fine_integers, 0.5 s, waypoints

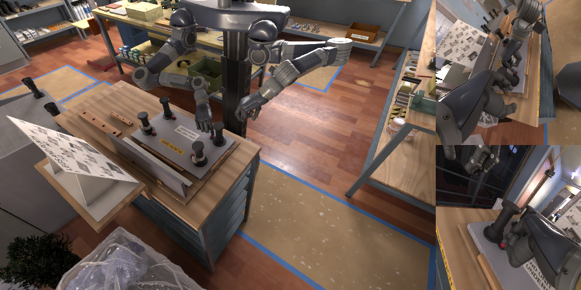R 409 124 914, 26 33 -91, 80 45 39, 0, tips 21 44 81, 20 46 124, 6 43 75, -10 40 66, -22 39 59. L 347 274 1021, 0 0 -100, -45 89 0, 30, tips 15 -24 124, 24 -69 126, 6 -69 125, -10 -40 66, -21 -39 59. Base. Camera 985 506 1605, -57 -35 -75, -48 88 -4
40872,12355,91414,14741,26227,6494,0,2120,4405,8076,2021,4639,12411,605,4325,7460,-1004,4026,6591,-2183,3911,5944,34706,27363,102101,7321,-30531,31,2975,1470,-2435,12422,2360,-6923,12562,602,-6896,12498,-996,-4000,6595,-2110,-3913,5942,0,0,0

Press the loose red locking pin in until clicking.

40912,12289,91176,14802,26327,6169,0,2184,4540,8107,2058,3415,11857,596,4301,7474,-1012,4022,6668,-2172,3914,5934,34744,27349,102100,7321,-30528,22,3033,1468,-2376,12444,2384,-6954,12568,597,-7037,12594,-1009,-4005,6589,-2079,-3905,5949,16,-16,-1
